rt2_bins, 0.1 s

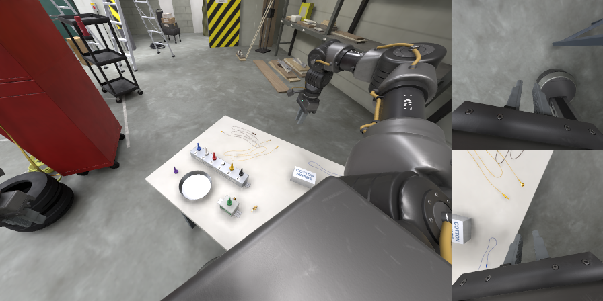R 445 -673 147, 0 0 -100, 86 -52 0, 22. L 530 355 142, 0 0 -100, -31 -95 0, 22. Base. Head -32 48. Camera 118 -42 599, 57 -35 -74, -53 -85 0

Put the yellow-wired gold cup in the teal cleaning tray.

0 132 135 123 128 128 132 203 128 128 128 128 128 128 203 128 128 128 128 128
